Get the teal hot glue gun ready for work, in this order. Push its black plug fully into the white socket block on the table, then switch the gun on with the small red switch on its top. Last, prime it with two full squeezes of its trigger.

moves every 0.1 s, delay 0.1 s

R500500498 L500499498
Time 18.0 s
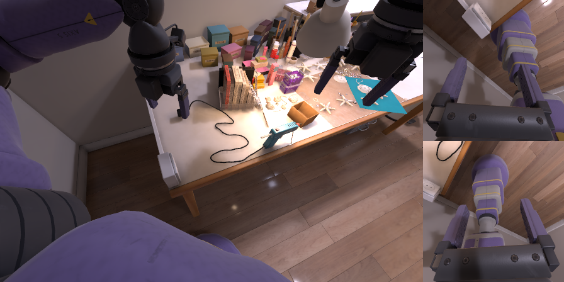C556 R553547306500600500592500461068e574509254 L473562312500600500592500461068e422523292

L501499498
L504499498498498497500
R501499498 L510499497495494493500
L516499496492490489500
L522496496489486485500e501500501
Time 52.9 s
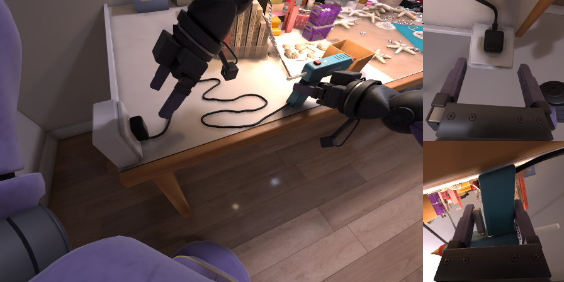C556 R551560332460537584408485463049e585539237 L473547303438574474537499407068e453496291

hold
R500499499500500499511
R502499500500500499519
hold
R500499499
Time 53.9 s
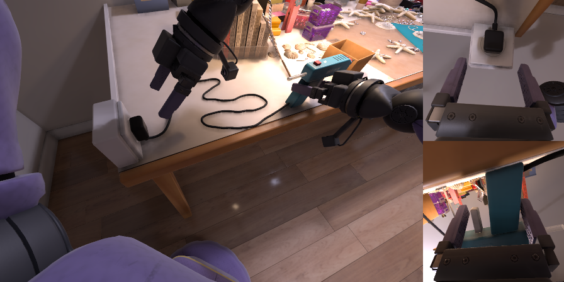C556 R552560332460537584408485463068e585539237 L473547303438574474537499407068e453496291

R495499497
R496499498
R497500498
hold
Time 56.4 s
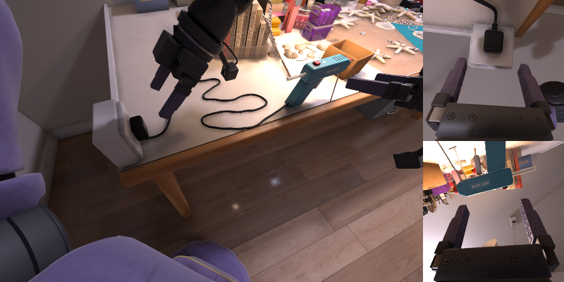C556 R562542311460537584408485463068e591532216 L473547303438574474537499407068e453496292

hold
hold
hold
hold
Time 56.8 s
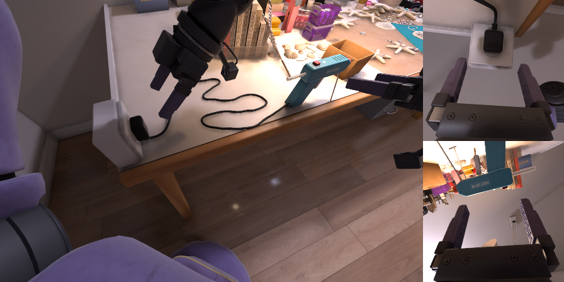C556 R562542311460537584408485463068e591532216 L473547303438574474537499407068e453496292

hold
hold
hold
hold
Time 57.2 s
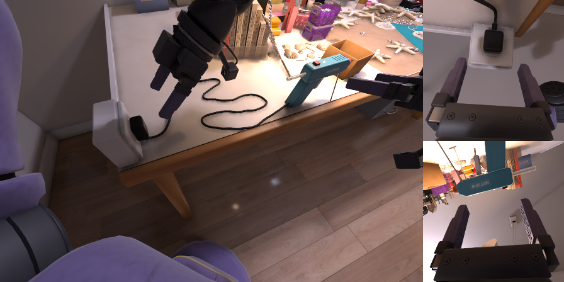C556 R562542311460537584408485463068e591532216 L473547303438574474537499407068e453496292

done
